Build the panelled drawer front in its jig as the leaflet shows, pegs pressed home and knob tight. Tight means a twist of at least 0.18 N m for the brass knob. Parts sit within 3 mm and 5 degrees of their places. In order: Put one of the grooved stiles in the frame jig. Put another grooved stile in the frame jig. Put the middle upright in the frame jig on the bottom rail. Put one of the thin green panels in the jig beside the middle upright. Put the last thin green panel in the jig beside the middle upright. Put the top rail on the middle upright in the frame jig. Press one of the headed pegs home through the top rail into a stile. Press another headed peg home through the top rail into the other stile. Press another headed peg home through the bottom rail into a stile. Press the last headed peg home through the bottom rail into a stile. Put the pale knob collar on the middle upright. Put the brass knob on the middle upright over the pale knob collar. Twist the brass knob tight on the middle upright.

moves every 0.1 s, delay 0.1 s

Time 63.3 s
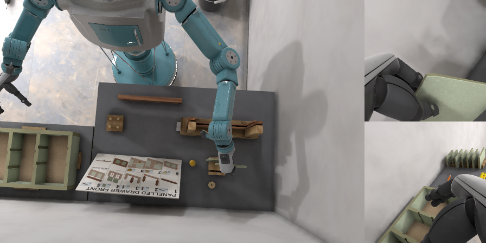C582 R341770297526555421403513478096t515488623i521606624m504606625e321800368 L551792247543590488503512599001t515462625i525447626m507445625e542771345

L513455536501500501500
L511459541502500501500
L510462545504500501500
L510465547504501501500
L510467548504502501500
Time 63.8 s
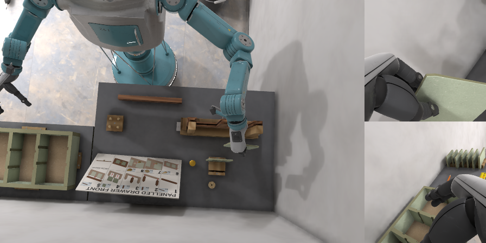C582 R341770297526555421403513478096t515488623i521606624m504606625e321800368 L557771269542590490504509600001t515462625i525448626m507445625e554763358

L510470548504502500500t503483494i497509497m499507496
L510480545504501500500
L509493539503501500500
L506507524502501500500
L502514509
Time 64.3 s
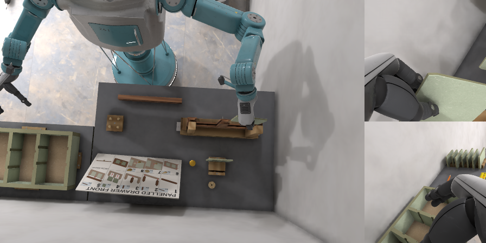C582 R341770297526555421403513478096t515488623i521606624m504606625e321800368 L562764290542590493507504600001t515462625i525447626m506445625e562757375

L500512500
hold
L500500500
hold
L500500500500499500500
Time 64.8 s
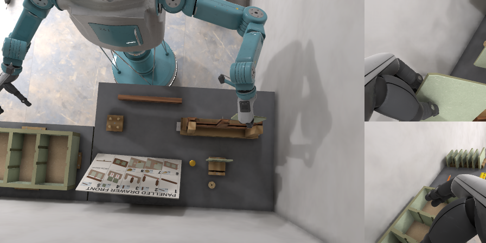C582 R341770297526555421403513478096t515488623i521606624m504606625e321800368 L562767290542590494507504600001t515462625i525447626m506445625e563757377

L500502500499496501500
L500505500497494503500
L500511500497494503500t504483493
L500516500
L500516500
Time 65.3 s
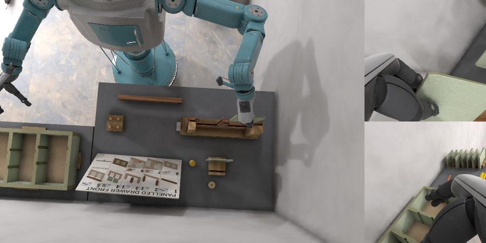C582 R341770297526555421403513478096t515488623i521606624m504606625e321800368 L561771290540592494499507600001t515462624i525447626m506445625e563757379

L500514500
L500512501
L500511500
L500507500500499500500
hold
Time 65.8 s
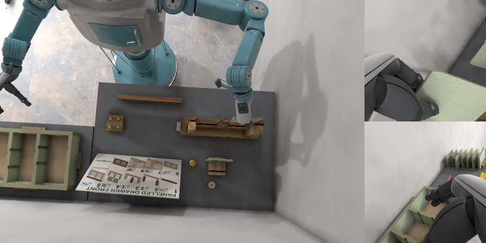C582 R340770297526555421403513478096t515488623i521606624m504606625e321800368 L561776290540591494498508600001t515462624i525447627m506446625e564756382

hold
hold
L502495500
L502488500
L501482500
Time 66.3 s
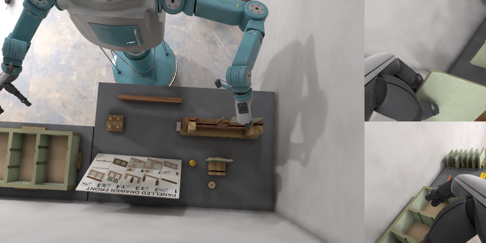C582 R341770297526555421403513478096t515488623i521606624m504606625e321800368 L562774290540592494498507600001t515462624i525447627m506445625e564757381

L499480500
L499481500e498498491
L500484500
L500490500
hold
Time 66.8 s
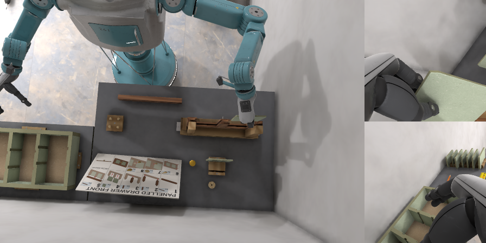C582 R341770297526555421403513478096t515488623i521606624m504606625e321800368 L561766290540592494498507600001t515462624i525447627m506445625e563756377

hold
hold
L501504500498503502500
L502509500497504504500
L502514501498503504500
L500517501499502502500
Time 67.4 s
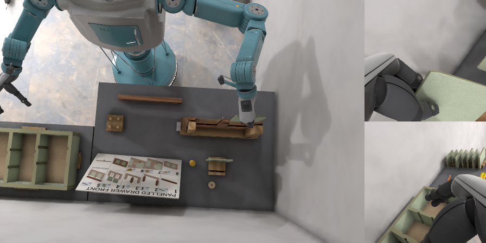C582 R341770297526555421403513478096t515488623i521606624m504606625e321800368 L562769290536593490501510600001t515462624i525447627m506445625e564755382

L500516500
L500514500
L500511500
L500510500
L500506500
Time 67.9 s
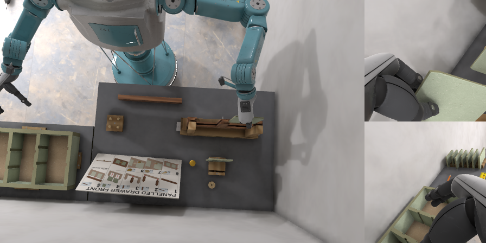C582 R341770297526555421403513478096t515488623i521606624m504606625e321800368 L562776289535593490502510599001t515462624i525447627m506445625e565753385

hold
hold
hold
L500508500
L500517500
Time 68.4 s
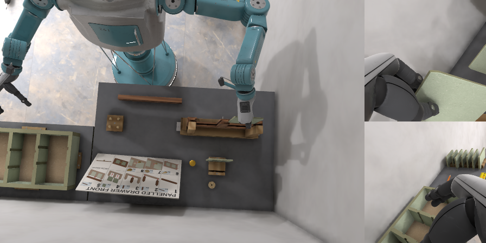C582 R341770297526555421403513478096t515488623i521606624m504606625e321800368 L562779290535593490502510599001t515462624i525447627m506445625e565753386

L500526500
L500530500
L500532500
L500532500
L500533501
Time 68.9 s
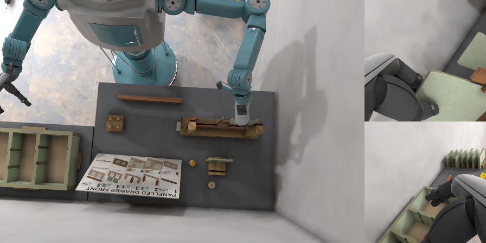C582 R341770297526555421403513478096t515488623i521606624m504606625e321800368 L562796289535593490502510599001t515462624i525447627m506445625e565753388

L500532501
L500529500
L499526500
L500519500
L500513500
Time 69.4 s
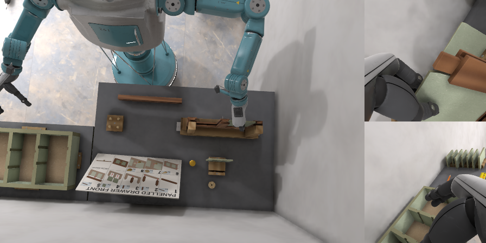C582 R341770297526555421403513478096t515488623i521606624m504606625e321800368 L562808290535593490502510599001t515462624i525447627m506445625e565754388

L500509500
L500508500
L500505500
hold
hold
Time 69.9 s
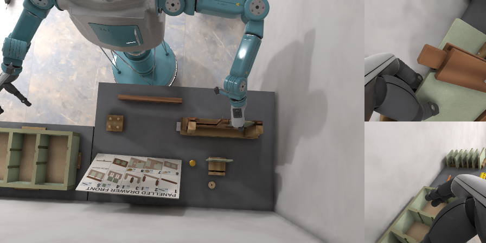C582 R341770297526555421403513478096t515488623i521606624m504606625e321800368 L562812290535593490502510599001t515462624i525447627m506445625e565755387

Lt502488496i498508497m499505498
Lt501496499i499503499m500502499
Lt500501500i500499500m500499500
Lt500501500i500499500m500499500
Lt500501500i500498500m500498500
Lt500502500i499498500m500498500
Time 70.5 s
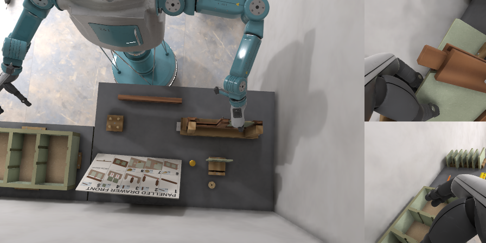C582 R341770297526555421403513478096t515488623i521606624m504606625e321800368 L562812290535593490502510599004t515464625i525445627m506444625e565755387

Lt500503500i500497500m500497500
Lt500502500i500498500m500498500
Lt501500500i500496500m500499500
Lt500499500i499497499
Lt500501500i499497499m500499500
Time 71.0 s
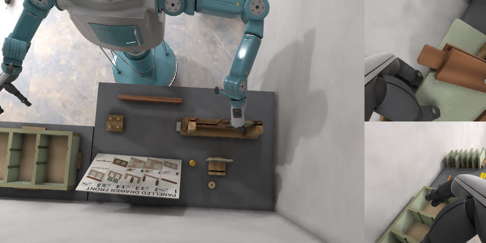C582 R341770297526555421403513478096t515488623i521606624m504606625e321800368 L562812290535593490502510599010t515466625i524441626m506441625e565755387

L500499500t500506500i500494499m500494500
L500498500
L500498500
hold
hold
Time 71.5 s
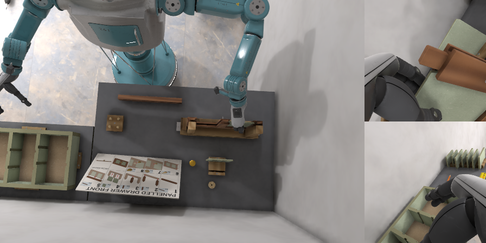C582 R341770297526555421403513478096t515488623i521606624m504606625e321800368 L562811290535593490502510599021t515472625i524435625m506435625e565755388

hold
L500490500
L500480499
L498472496500500502500
L495471489499500504500
L490483474499500506500
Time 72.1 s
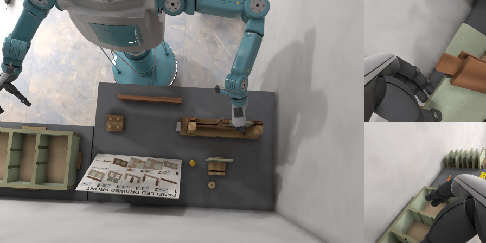C582 R341770297526555421403513478096t515488623i521606624m504606625e321800368 L561802288534594489502511599022t515472625i524435625m506435625e565755387

L484498459500500508500
L482511451500501509500
L481517449500502508500
L479517449501502505500e471525449
L476515450503502502500e466516448
